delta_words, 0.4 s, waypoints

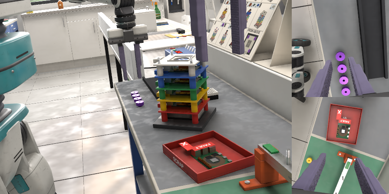R 118 130 631, 0 100 0, 92 0 38, 64. L -79 303 1202, 0 100 0, 98 0 18, 36. Base. Camera 379, -3 30 95, 99 11 0

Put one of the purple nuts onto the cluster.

R right 0 L down 56 tipaway 0
